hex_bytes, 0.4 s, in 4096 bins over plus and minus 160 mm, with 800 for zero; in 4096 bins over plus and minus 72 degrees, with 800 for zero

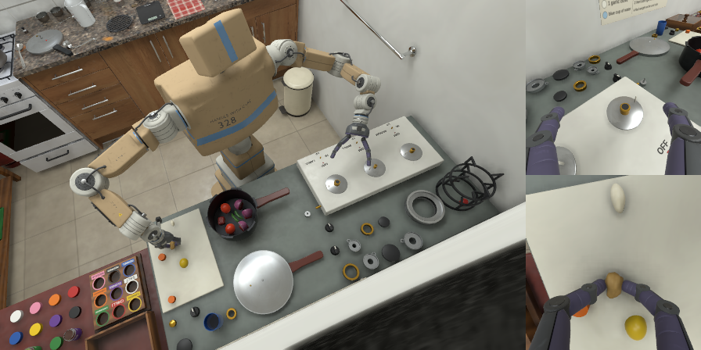R -492 1136 272, 0 100 0, 98 0 20, 18, tips 0 -17 145, 0 18 146. L 284 985 578, -25 53 -81, -96 0 30, 126, tips 0 75 146, 0 -74 147. Base. Camera 1970, -7 88 46, 100 8 0

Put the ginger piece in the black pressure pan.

86198F5897FD7F6689F888008008008007EE7FA803805800800800800000800800800800800800800800800
